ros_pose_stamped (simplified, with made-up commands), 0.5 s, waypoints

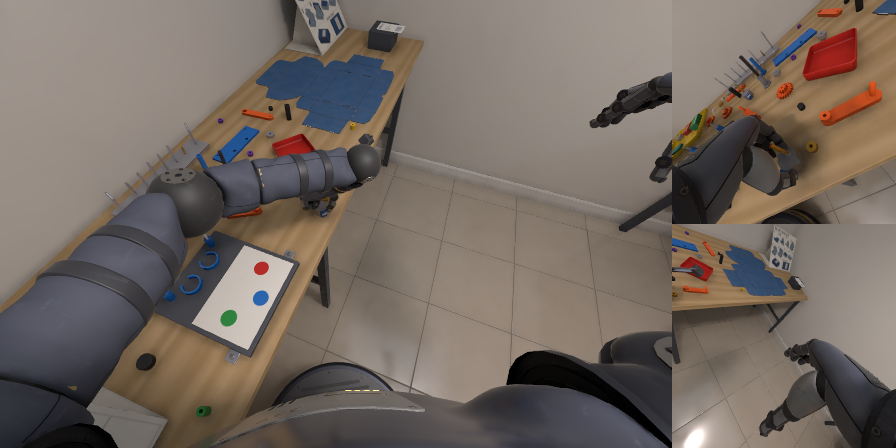R 379 -479 1128, 0 0 -100, 100 0 0, 96, tips 15 -12 123, 21 106 124, 4 106 125, -13 107 122, -28 104 102. L 565 -29 828, 0 0 -100, -47 -88 0, 19, tips 15 -22 124, 15 -70 126, 6 -43 74, -10 -40 66, -21 -39 59. Base. Camera 121 -10 1395, 55 -8 -83, -14 -99 0
right_pose: {position: {x: 0.3790, y: -0.4787, z: 1.1283}, orientation: {x: -0.707, y: -0.707, z: 0.000, w: 0.001}}
right_gripper: {position: 0.0960}
right_thumb: {thumb_x: 0.0149, thumb_y: -0.0121, thumb_z: 0.1231}
right_index: {index_x: 0.0211, index_y: 0.1056, index_z: 0.1242}
right_middle: {middle_x: 0.0039, middle_y: 0.1063, middle_z: 0.1253}
right_ring: {ring_x: -0.0125, ring_y: 0.1067, ring_z: 0.1216}
right_little: {little_x: -0.0282, little_y: 0.1044, little_z: 0.1022}
left_pose: {position: {x: 0.5647, y: -0.0286, z: 0.8283}, orientation: {x: -0.970, y: 0.242, z: -0.001, w: 0.000}}
left_gripper: {position: 0.0192}
left_thumb: {thumb_x: 0.0151, thumb_y: -0.0224, thumb_z: 0.1243}
left_index: {index_x: 0.0150, index_y: -0.0701, index_z: 0.1257}
left_middle: {middle_x: 0.0059, middle_y: -0.0431, middle_z: 0.0745}
left_ring: {ring_x: -0.0098, ring_y: -0.0402, ring_z: 0.0661}
left_little: {little_x: -0.0214, little_y: -0.0393, little_z: 0.0595}
base: {forward: 0.0000, left: 0.0000, turn_left: 0.000}

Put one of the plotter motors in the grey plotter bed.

right_thumb: {thumb_x: 0.0149, thumb_y: -0.0120, thumb_z: 0.1231}
left_pose: {position: {x: 0.5645, y: -0.0287, z: 0.8283}, orientation: {x: -0.970, y: 0.243, z: -0.001, w: 0.000}}
left_gripper: {position: 0.0025}
left_thumb: {thumb_x: 0.0160, thumb_y: -0.0362, thumb_z: 0.1215}
left_index: {index_x: 0.0170, index_y: -0.0553, index_z: 0.1216}
left_middle: {middle_x: 0.0060, middle_y: -0.0432, middle_z: 0.0697}
left_ring: {ring_x: -0.0097, ring_y: -0.0402, ring_z: 0.0616}
left_little: {little_x: -0.0204, little_y: -0.0398, little_z: 0.0556}
